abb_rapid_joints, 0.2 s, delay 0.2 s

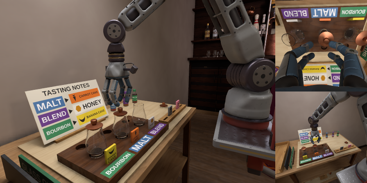R joints -34 23 106 0 51 -54, 728 292 176, 1 0 -100, 3 100 0, 41, tips 18 -28 147, 18 29 146, -18 28 146, -18 -28 146. Torso joints 378. Base. Camera 361 754 336, 51 -84 -21, -86 -51 -3
MoveAbsJ [-34.0,23.1,105.7,-0.1,50.7,-54.0], vmax, fine, tool0;
g_MoveTo 40.7;
Set_thumb [18.4,-28.1,146.8];
Set_index [18.4,28.6,146.5];
Set_middle [-18.4,27.5,146.4];
Set_ring [-18.4,-27.5,146.3];
Set_torso [377.5];
Set_base [0.0,0.0,0.0];

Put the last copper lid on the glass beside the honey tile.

MoveAbsJ [-23.9,18.4,113.7,-0.1,47.5,-64.1], vmax, fine, tool0;
Set_thumb [18.3,-28.6,146.1];
Set_index [18.4,28.2,146.4];
Set_middle [-18.4,27.8,146.4];
Set_ring [-18.4,-27.8,146.3];
